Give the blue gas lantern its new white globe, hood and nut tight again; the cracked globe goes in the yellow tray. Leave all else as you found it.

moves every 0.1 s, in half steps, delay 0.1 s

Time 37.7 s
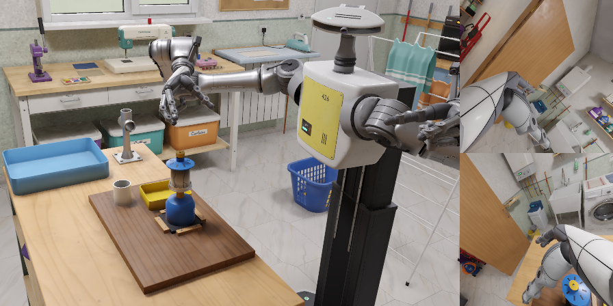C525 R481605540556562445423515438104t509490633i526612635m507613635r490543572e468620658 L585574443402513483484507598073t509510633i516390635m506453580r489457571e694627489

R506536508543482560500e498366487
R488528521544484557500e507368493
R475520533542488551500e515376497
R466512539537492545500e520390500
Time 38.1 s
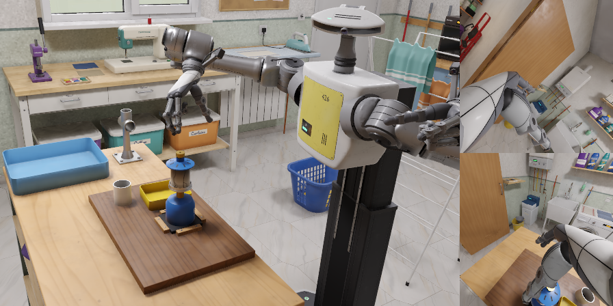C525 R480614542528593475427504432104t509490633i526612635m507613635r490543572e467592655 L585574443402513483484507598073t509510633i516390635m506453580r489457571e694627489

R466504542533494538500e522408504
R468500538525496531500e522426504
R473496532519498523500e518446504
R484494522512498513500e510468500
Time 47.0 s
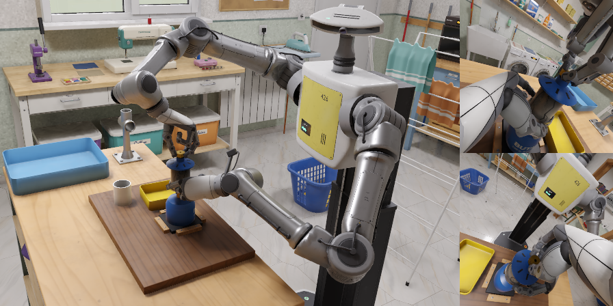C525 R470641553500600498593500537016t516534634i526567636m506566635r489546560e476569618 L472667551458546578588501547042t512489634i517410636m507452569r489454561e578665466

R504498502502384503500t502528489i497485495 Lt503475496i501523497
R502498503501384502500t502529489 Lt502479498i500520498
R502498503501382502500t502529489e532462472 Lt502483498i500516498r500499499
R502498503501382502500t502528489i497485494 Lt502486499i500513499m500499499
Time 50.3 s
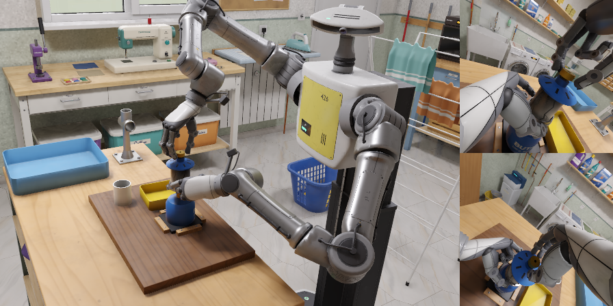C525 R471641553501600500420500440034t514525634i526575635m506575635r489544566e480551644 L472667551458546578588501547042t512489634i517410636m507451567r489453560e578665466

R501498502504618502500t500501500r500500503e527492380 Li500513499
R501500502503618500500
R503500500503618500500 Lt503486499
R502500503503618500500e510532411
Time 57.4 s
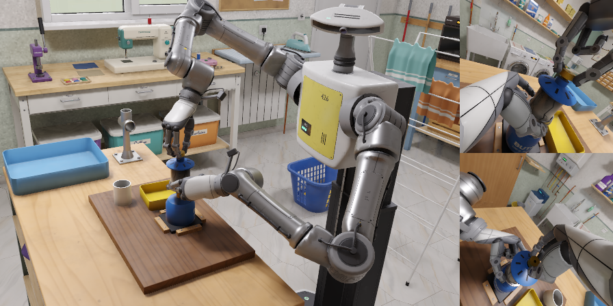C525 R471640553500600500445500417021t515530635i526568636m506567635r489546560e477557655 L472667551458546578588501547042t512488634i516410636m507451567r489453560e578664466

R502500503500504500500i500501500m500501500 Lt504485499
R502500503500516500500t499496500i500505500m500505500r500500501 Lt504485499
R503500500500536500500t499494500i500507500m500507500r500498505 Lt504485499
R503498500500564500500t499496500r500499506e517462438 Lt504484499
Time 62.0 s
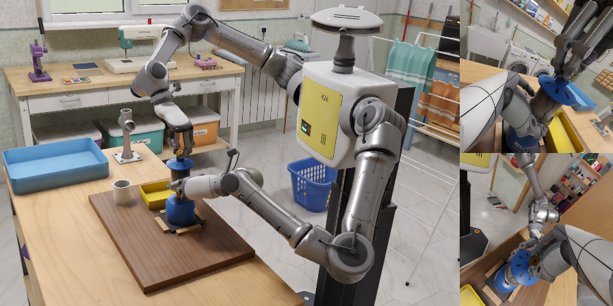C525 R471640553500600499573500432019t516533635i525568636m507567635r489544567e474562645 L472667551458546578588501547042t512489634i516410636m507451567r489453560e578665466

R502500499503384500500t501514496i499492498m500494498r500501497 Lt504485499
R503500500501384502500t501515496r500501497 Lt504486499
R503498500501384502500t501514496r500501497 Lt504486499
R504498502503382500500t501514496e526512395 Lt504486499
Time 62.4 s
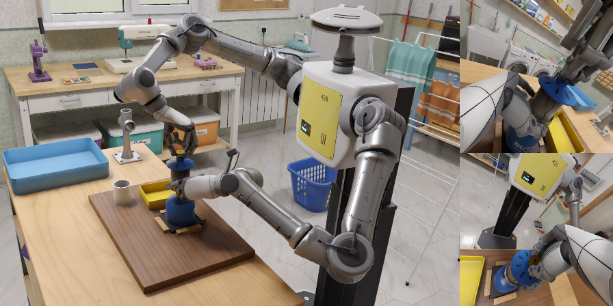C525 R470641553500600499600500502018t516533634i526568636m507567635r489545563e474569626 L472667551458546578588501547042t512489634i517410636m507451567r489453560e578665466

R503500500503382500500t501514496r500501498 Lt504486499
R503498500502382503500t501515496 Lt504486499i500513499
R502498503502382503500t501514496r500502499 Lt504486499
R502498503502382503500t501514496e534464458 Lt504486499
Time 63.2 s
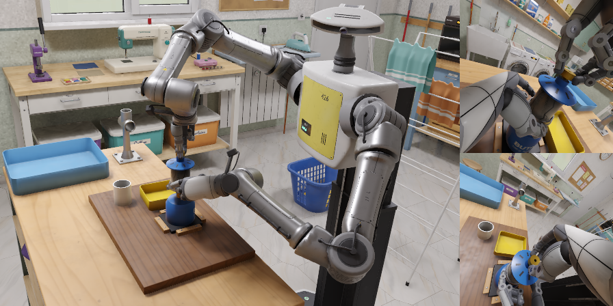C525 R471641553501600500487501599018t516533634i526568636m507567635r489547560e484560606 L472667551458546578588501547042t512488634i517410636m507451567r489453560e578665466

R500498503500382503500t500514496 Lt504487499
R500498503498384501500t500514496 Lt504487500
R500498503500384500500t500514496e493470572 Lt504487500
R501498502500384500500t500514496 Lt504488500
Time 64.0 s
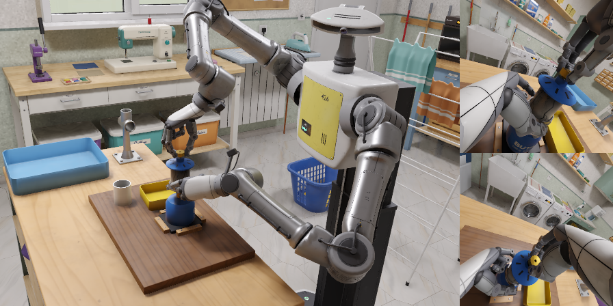C525 R471640553500600501401500486018t516533634i526567635m507567635r489547560e482549635 L472667551458546578588501547042t512488634i517409635m507451567r489453560e578664466

R501498502497408500500t500515496 Lt504480498i501521498
R501498502497432500500t500515496 Lt504483498i500518498
R503498500499464498500t500515496 Lt504485499i500515499
R503498500499486498500t500515496 Lt504487499i500513499
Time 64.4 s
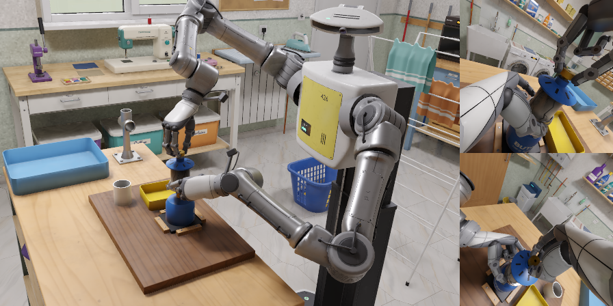C525 R471641553500600501435500424018t516533634i526567635m507567634r489547560e478556653 L472667551458546578588501547042t512488634i517410635m507451567r489453560e578665466

Rt500515496 Lt504488499i500512499
Rt500515496 Lt504488499
Rt500511497i499495499m500496499 Lt504489499i500511499
R503498500500500500500t500504499i500498500m500499500 Lt504489500
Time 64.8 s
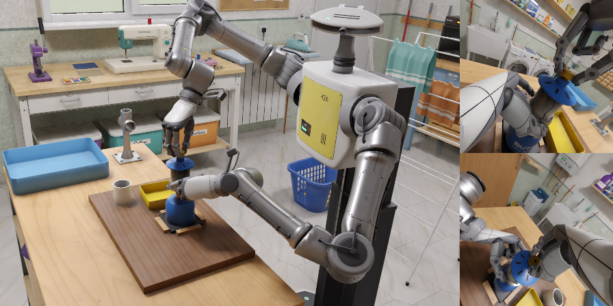C525 R471640553500600500444500417018t516533634i526567635m507567634r489547560e477558655 L472667551458546578588501547042t512489634i517410635m507451567r489453560e578665466

R503498500500498500500t500499500i500501500m500501500 Lt504489500
Lt503490500i499510500
Rt500499500 Lt503491500
R501498502500502500500i500501500m500501500 Lt504488500i500511500
R501500502500506500500t500498500i500503500m500503500 Lt504485499i500515499
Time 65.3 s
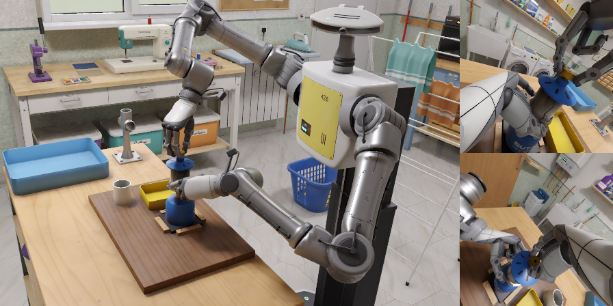C525 R471640553500600500445500417021t515531635i526568635m507568635r489547560e477558655 L472667551458546578588501547043t512489634i516409635m507451567r489453560e578665466

R501500502500526500500t499494499i500507500m500508500r500498503e507480475 Lt504482498i500518498
R501500502500548500500m500506500r500497507 Lt504481498i500519498
R503498500501576502500r500497507 Lt504482498
R503498500501600502500t500499500r500498507 Lt504485499i501516499
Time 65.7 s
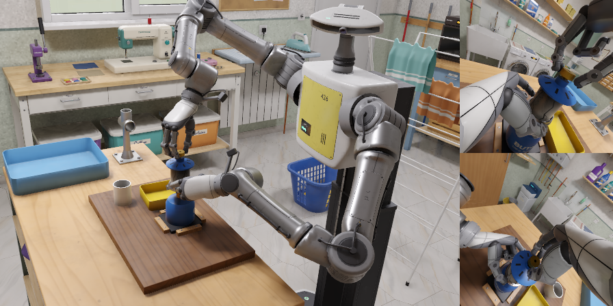C525 R470641553501600500435500424030t515527634i526573635m507573635r489546562e478554651 L472667551458546578588501547042t512488634i516410635m507451567r489453560e578664466

R502498499501612502500e526468382 Lt503487499i500514499
R502498499501614502500r500500503 Lt503489499i500512499
R503498500502614503500t500501500 Lt504489499i500511499
R502498503504614502500r500500501 Lt504489500
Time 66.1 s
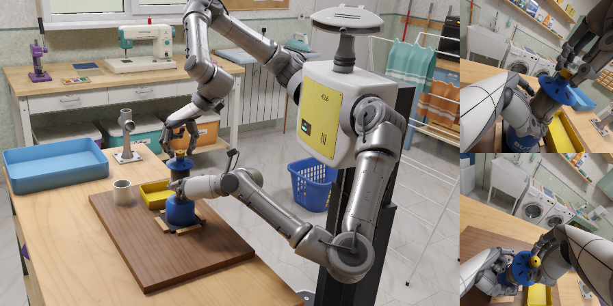C525 R471640553501600499400501495034t514525634i526575635m507575635r489543570e483548631 L472667551458546578588501547042t512488634i516410635m507451567r489453560e578664466

R501498502503614500500e515524405 Lt504490500
R501500502502614499500 Lt503491500i499510500
R501500502503614500500 Lt503490500
R502500503503614500500 Lt504489500i500511500
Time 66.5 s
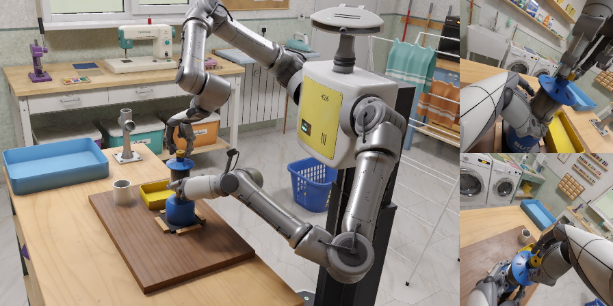C525 R471640553500600499421501561034t514526634i526575635m507575635r489543571e486552613 L472667551458546578588501547042t512489634i517410635m507451567r489453560e578665466

R502500503500614500500e491552460 Lt504486499i500514499
R501500504500614500500 Lt504482498i500517498
R501500504500614500500 Lt504480498i500519498
R501500504499614498500 Lt504482498i500518498
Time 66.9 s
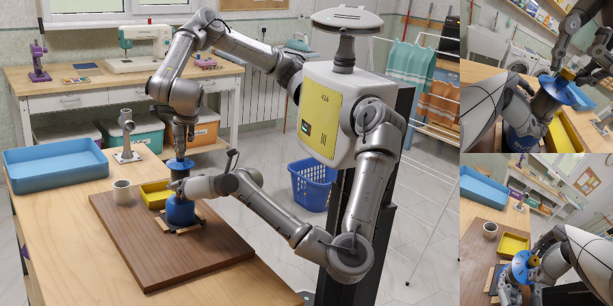C525 R471640553500600500501500600033t514526634i526575635m507575635r489543571e485561605 L472667551458546578588501547042t512488634i517410635m507451567r489453560e578665466

R501500504499612498500e470542524 Lt503485499i500516499
R500500503499614498500 Lt504487499i500514499
R500500503499614498500 Lt504488499i500512499
R501500504499614498500e470512571 Lt504489499
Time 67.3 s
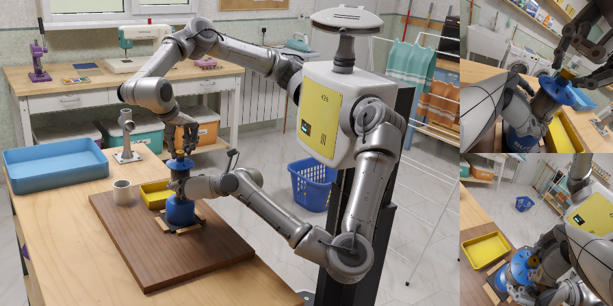C525 R471640553499600500573501568033t514526634i526575635m507575635r489543571e479569610 L472667551458546578588501547042t512488634i516410635m507451567r489453560e578665466

R501498504499614498500 Lt504489499i500511499
R501496504496614498500 Lt504489500
R501498504496616498500 Lt503490500i499509500
R501498504497616500500e498472603 Lt503491500i499509500
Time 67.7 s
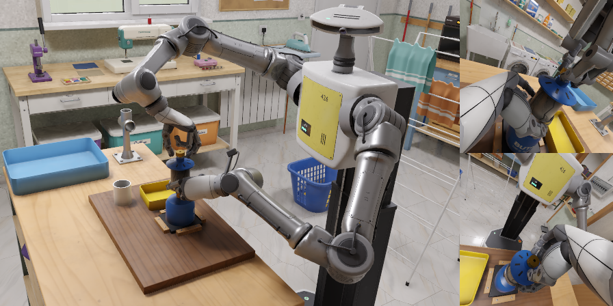C525 R471641553499600501600501495033t514526634i526575635m507575635r489543571e474568627 L472667551458546578588501547042t512489634i517410635m507451567r489453560e578665466

R502498503497614500500 Lt503491500
R502496503496610501500 Lt504487499i500512499
R502496503494592499500 Lt503485499i500515499
R502496503496568498500 Lt503485499
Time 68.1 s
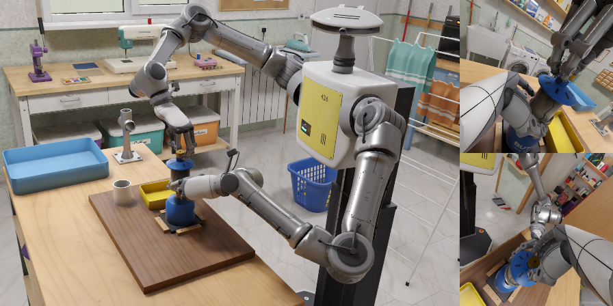C525 R471641553499600502572502431033t514526634i526575635m507575635r489543571e475560646 L472667551458546578588501547042t512489634i516409635m507451567r489453560e578665466

R501498502497538500500 Lt503487499
Lt503488499i500513499
Lt503489500i500512499
Lt503489500
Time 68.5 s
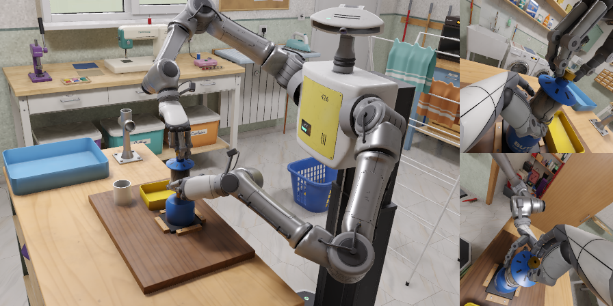C525 R471640553500600500538500408033t514526634i526575635m507575635r489543571e478555651 L472667551458546578588501547042t512488634i516410635m507451567r489453560e578665466

Rt500501500i500499500m500499500 Lt503490500i500510500
Rt501504500i500495500m500496500 Lt504489500
Rt501508500i500492500m500492500 Lt503486499i500513499
Rt502510500i500490500m500490500 Lt503483499i500517499
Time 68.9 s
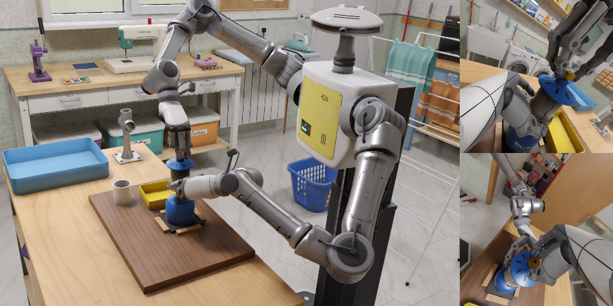C525 R471640553500600500538500408029t515528634i526572635m507573635r489543571e478556652 L472667551458546578588501547042t512488634i516409635m507451567r489453560e578665466

Rt500502500i499500500m500501500 Lt504481498i501519498
Rt500505498i499501499m500502499r500501498 Lt504482498
Rt501510496i499499498m500500498r500500497 Lt503484499i500517499
Rt501512496m500496498r500500497 Lt503485499i500515499
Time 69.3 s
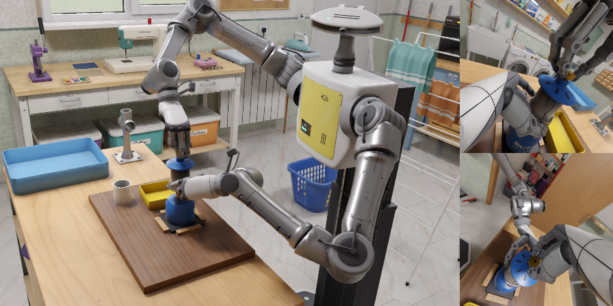C525 R471640553500600500538500408023t515531634i525569635m507570634r489544570e478556652 L472667551458546578588501547042t512488634i517410635m507451567r489453560e578665466

Rt501513497i499495499m500495499r500500497 Lt503487499i500514499
Rt501512497r500500497 Lt503487499i500513499
R503498500500496500500t501512497r500500497 Lt503488499
R503498500500478500500t501512497r500501497 Lt503488499
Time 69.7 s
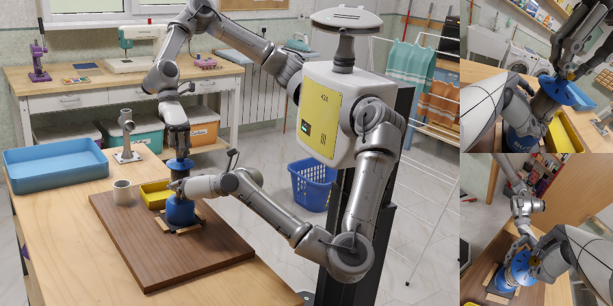C525 R471640553500600500539500408019t516532633i525567634m507567634r489544566e478556652 L472667551458546578588501547042t512488634i516410635m507451567r489453560e578665466

R502498499500454500500t501513497i500495499m499496499r500501497 Lt503488499
R502498499500424500500t501513497r500501497e477542448
R502498499500400500500t501513497r500501497 Lt503489500i500512499
R503498498500388500500t501512497 Lt503489500i500511499
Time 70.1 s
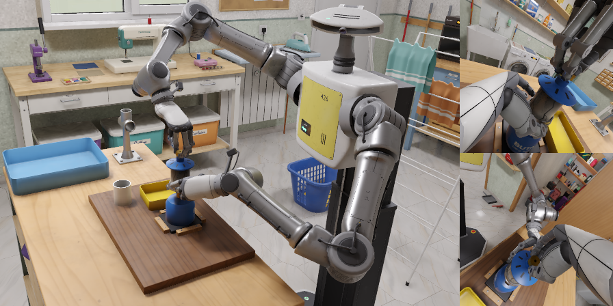C525 R471640553500600500571500430018t516533634i526567635m506567634r489545562e475561647 L472667551458547578588501547042t512489634i516410635m507451567r489453560e578665466

R503500498502386499500t501512497r500501499 Lt503489500
R503500498503386500500t500512497r500501499 Lt503488500
R504498499503386500500t500512497e516522385 Lt503487499
R504498499501386502500t500512496i499494498 Lt503486499i500512499
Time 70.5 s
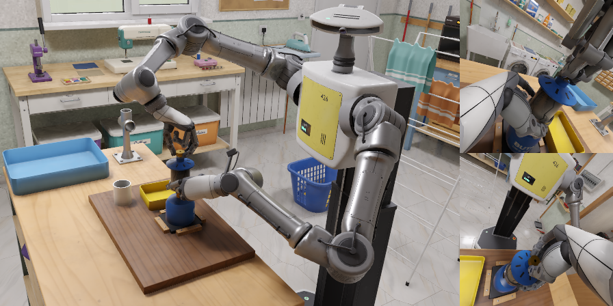C525 R470640553500600499600500503018t516533634i526567635m506567634r489546560e473569629 L472667551458546578588501547043t512489634i516410635m507451567r489453560e578665466

R504498499501384502500t500512496 Lt503485499i500514499
R503498500503384500500t500512496 Lt503486499
R503498500504386502500t500511497e536484430 Lt503488499i500513499
R503498500502386503500t500511497 Lt503489500i500512500
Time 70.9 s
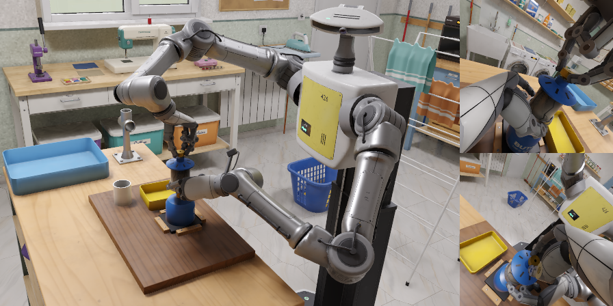C525 R470640553501600499566500575018t516533633i526568635m506567634r489546560e478570611 L472667551458546578588501547042t512488634i516410635m507451567r489453560e578665466

R504498502501386502500t500511497 Lt503489500i500511500
R503498500501386502500t500511497 Lt503490500
R501498502501386502500t500511497e524452500 Lt503486499i500514499
R501498502501386502500t500510497 Lt504481498i501519498
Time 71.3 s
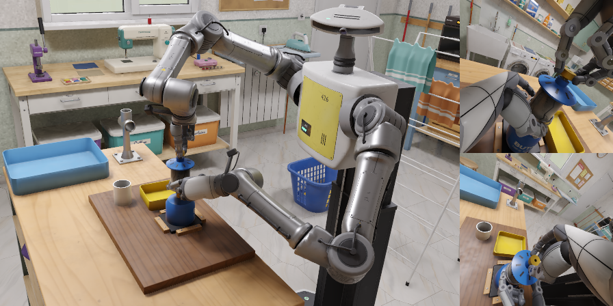C525 R471640553501600499501501600018t516534633i526568635m506568634r489546560e484562606 L472667551458546578588501547042t512489634i517410635m507451567r489453560e578665466

R502498503501384502500t500510497m501495498 Lt504479498i501520498
R501498502498386501500t499510497 Lt504481498
R501498502498386501500t499510497 L500500503499500498500t503484498i500518498
R501496502498386501500t499510497e492470575 Lt503486499i500516499
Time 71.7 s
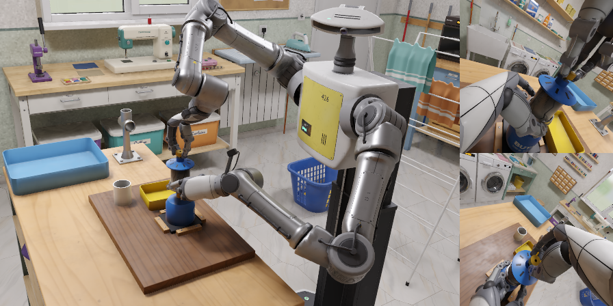C525 R471640553501600500428500569018t516534633i526568635m507568634r489546560e486553612 L472667551458546578588501547041t512488634i517410635m507451567r489453560e578665466

R501498502500386500500t499510497 L501502504t503487499i500514499
R501498502500388500500t500511497 L501502504t503488499i500513499
R501498502498388501500t500511497 Lt503490499i500512499
R501498502497388500500t500511497e473524613 Lt503490499i500511499
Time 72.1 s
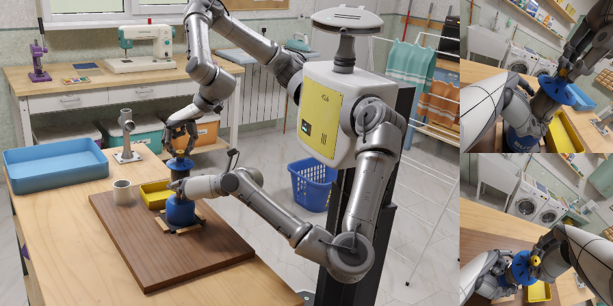C525 R471640553500600501401500484018t516533633i526567635m507568634r489546560e483549629 L472667551458547578588501547042t512488634i516409635m507451567r489453560e578664466

R501498502497392500500t500511497 Lt503490500
R500498503497410500500t500512497 Lt503490500i500510500
R501498502499434498500t500512497 Lt503492500i500508500
R501496502499464498500t500512497 Lt503492500
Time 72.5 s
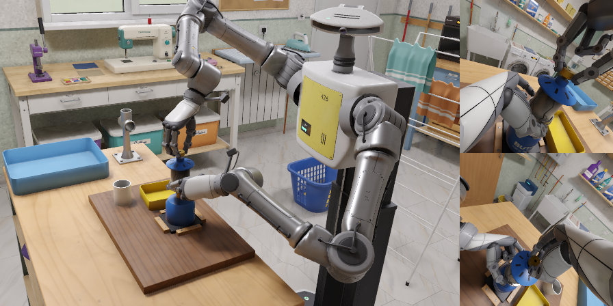C525 R471640553499600501435500424018t516533634i526567635m507567634r489546560e478554650 L472667551458547578588501547043t512489634i517410635m507451567r489453560e578664466

R500494500t500512497 Lt503489500i500510500
R503492500t500512497 Lt503487499i500512499
R503492500t500510497i499496499m500497499 Lt503487499i500513499
Rt500511497i499495499m500496499 Lt503486499i500514499
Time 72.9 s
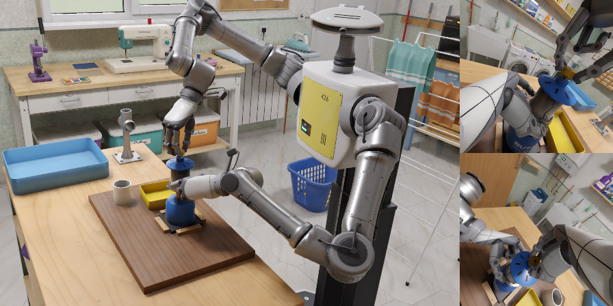C525 R471639553499600501443500418018t516533634i526567635m507567634r489546560e477557655 L472667551458547578588501547042t512488634i517409635m507451567r489453560e578664466

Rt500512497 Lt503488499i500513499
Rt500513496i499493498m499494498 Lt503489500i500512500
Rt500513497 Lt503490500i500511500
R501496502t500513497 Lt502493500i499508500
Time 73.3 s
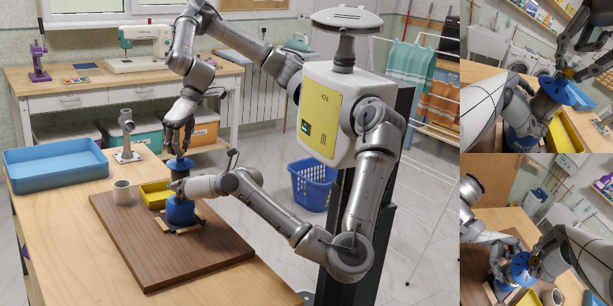C525 R471639553500600500443500418018t516533634i526567635m507567634r489546560e477557655 L472667551458547578588501547042t512489634i517410635m507451567r489453560e578664466

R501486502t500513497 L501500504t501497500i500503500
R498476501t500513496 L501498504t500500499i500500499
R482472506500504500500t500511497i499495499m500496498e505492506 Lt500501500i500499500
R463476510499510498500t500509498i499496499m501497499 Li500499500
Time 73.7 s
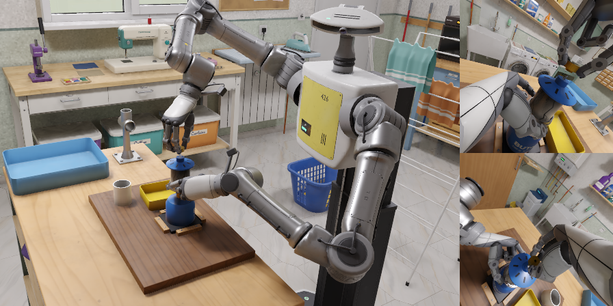C525 R470637553500600500443500418018t516533634i526567635m506567634r489546560e478556656 L472667551458547578588500547044t512490634i517409635m507451567r489453560e578664466

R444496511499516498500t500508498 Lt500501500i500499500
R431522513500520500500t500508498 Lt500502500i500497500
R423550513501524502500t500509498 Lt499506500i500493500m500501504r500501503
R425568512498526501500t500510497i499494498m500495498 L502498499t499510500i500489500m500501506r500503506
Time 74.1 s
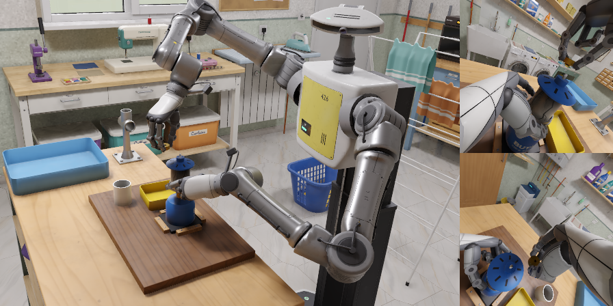C525 R460636555500600500435500424018t516533634i526567635m507567635r489546560e477558657 L472667551458547578588500547046t512491634i517406635m507451567r489453560e578664466

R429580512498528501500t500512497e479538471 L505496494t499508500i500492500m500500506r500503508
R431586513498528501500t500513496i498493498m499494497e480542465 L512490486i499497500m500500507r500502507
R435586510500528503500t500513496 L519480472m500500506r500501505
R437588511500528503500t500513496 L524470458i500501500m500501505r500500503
